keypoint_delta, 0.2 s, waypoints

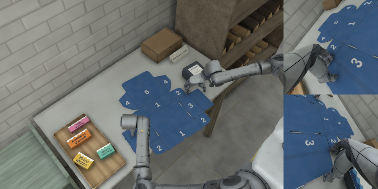R 281 1348 1004, 19 98 2, -96 18 21, 86, tips 10 0 134, 26 103 135, 6 101 135, -11 103 131. L -117 1352 743, 3 99 -15, 22 -15 -96, 49, tips 13 -19 134, 25 -85 135, 6 -83 135, -11 -83 131. Base. Camera 2173, -4 81 59, 100 4 0

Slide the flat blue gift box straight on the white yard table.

R509506495496500505503499489t500500500i501494501m500500500r500500500 L518506475497498495506501487t500500500i500504500m500500500r500500500 B500500500
